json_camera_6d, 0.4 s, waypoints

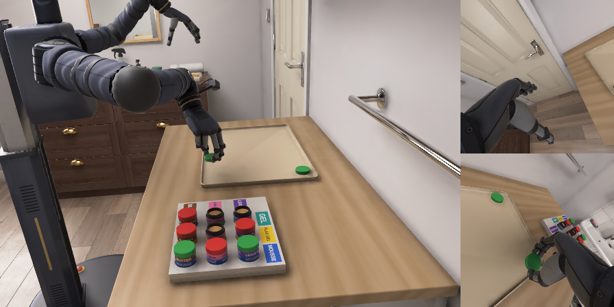R -53 3 1036, 6 92 39, 59 28 -75, 33, tips 15 21 124, 24 70 125, 6 69 125, -10 40 59, -21 40 54. L -188 -449 1491, 6 92 38, -95 17 -28, 96, tips 15 12 123, 21 -106 124, 4 -106 125, -13 -107 122, -28 -104 102. Base. Camera 467, -6 -92 -38
{"right": {"position": [-0.053, 0.003, 1.036], "rotation": [0.803, -0.272, 0.530, 0.593, 0.281, -0.754], "gripper": 0.033, "thumb": [0.015, 0.021, 0.124], "index": [0.024, 0.070, 0.125], "middle": [0.006, 0.069, 0.125], "ring": [-0.010, 0.040, 0.059], "little": [-0.021, 0.040, 0.054]}, "left": {"position": [-0.188, -0.449, 1.491], "rotation": [0.321, 0.346, -0.882, -0.945, 0.174, -0.276], "gripper": 0.096, "thumb": [0.015, 0.012, 0.123], "index": [0.021, -0.106, 0.124], "middle": [0.004, -0.106, 0.125], "ring": [-0.013, -0.107, 0.122], "little": [-0.028, -0.104, 0.102]}, "base": [0.000, 0.000, 0.000]}

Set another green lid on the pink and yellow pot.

{"right": {"position": [-0.048, 0.019, 0.947], "rotation": [0.770, -0.284, 0.572, 0.636, 0.262, -0.726], "gripper": 0.019, "thumb": [0.016, 0.031, 0.122], "index": [0.023, 0.064, 0.124], "middle": [0.006, 0.064, 0.124], "ring": [-0.010, 0.041, 0.057], "little": [-0.021, 0.041, 0.052]}, "left": {"position": [-0.188, -0.449, 1.490], "rotation": [0.321, 0.347, -0.881, -0.945, 0.174, -0.276], "gripper": 0.096, "thumb": [0.015, 0.012, 0.123], "index": [0.021, -0.106, 0.124], "middle": [0.004, -0.106, 0.125], "ring": [-0.013, -0.107, 0.122], "little": [-0.028, -0.104, 0.102]}, "base": [0.000, 0.000, 0.000]}
